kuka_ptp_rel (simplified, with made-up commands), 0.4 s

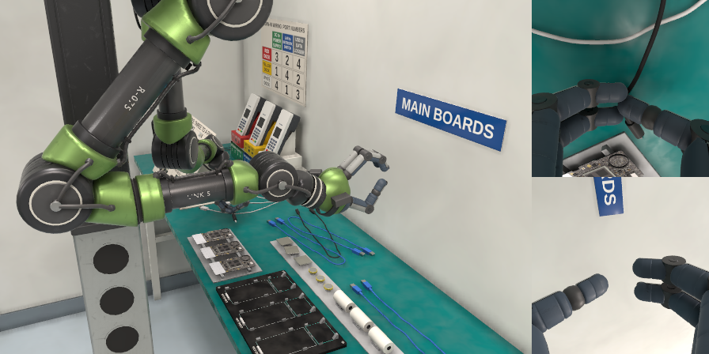R joints 1 -50 142 -1 -31 1, 391 -231 1219, 98 -4 19, -19 1 98, 20, tips 0 -19 129, 12 18 131, -12 19 131. L joints 60 -5 83 40 -84 78, 307 466 831, 1 0 -100, 81 -58 0, 0, tips 0 7 130, 12 -3 131, -12 -4 131. Torso joints 797. Base. Camera -146 -931 1557, 35 86 -38, 92 -38 0

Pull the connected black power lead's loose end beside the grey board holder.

R: PTP_REL {A1 0.19, A2 -0.03, A3 0.00, A4 0.32, A5 0.05, A6 -0.35}
R: GRIP(20.9)
L: PTP_REL {A1 0.98, A2 0.69, A3 -3.18, A4 -0.73, A5 0.58, A6 -3.51}
